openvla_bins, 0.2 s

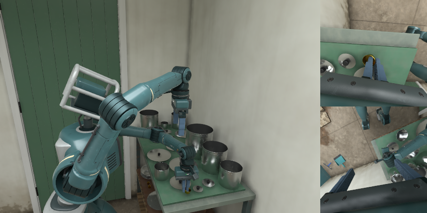R 74 80 797, -2 95 30, -10 -30 95, 110. L 127 417 990, -2 96 29, -100 1 -10, 7. Base. Camera 1536, 2 -95 -30

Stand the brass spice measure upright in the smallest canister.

128 128 128 128 128 128 255 127 104 140 127 126 128 1 128 128 128
